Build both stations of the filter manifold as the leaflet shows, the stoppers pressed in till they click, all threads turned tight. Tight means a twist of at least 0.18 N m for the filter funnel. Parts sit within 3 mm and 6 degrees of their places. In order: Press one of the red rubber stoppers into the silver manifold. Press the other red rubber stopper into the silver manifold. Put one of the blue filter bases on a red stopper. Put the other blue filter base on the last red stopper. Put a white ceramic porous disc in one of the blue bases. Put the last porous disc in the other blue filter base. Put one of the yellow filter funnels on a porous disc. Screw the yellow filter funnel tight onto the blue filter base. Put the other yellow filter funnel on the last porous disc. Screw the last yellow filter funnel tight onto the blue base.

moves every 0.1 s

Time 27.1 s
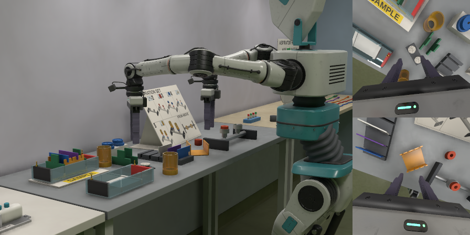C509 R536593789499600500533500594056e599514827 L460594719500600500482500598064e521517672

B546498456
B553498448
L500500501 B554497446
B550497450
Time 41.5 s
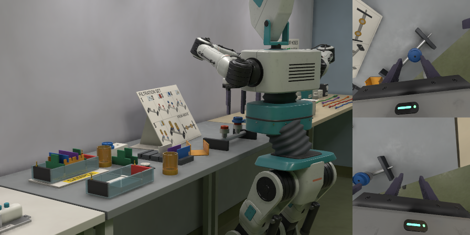C509 R615589895500600500587500549056e688515877 L572587856500600501595500531064e527506797

L451498469500493500500e456490468
L446503466499492500500e456492463
L447504466499493500500e460495461
L447504465499493500500e463499459
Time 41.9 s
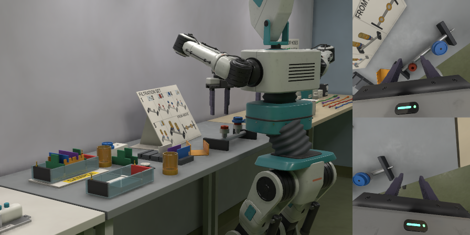C509 R615588895500600500587500549056e688515877 L550587842500600501591500541064e508503781

L447504466499493500500e466501456
L446504466499493500500e470502454
L447504466499493500500e474503453
L447503466499493501500e478505453
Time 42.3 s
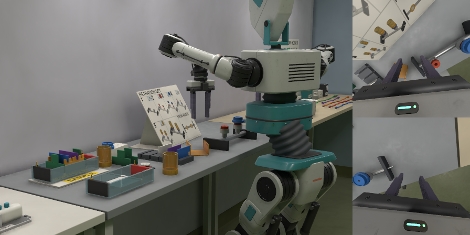C509 R615588895500600500587500549056e688515877 L526589827501600501586499551064e494504761

L447503466499493501500e482506453
L447504466499493500500e486507453
L446504466499493500500e489509454
L447504466499492501500e493509457
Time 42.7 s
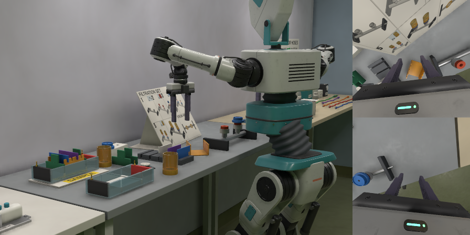C509 R615588895500600500587500549056e688515877 L503590812501600500580499560064e487508739

L447503466500492501500e496510459
L447503466500493501500e498511462
L447504466499493501500e500510467
L446504466499493501500e501511473
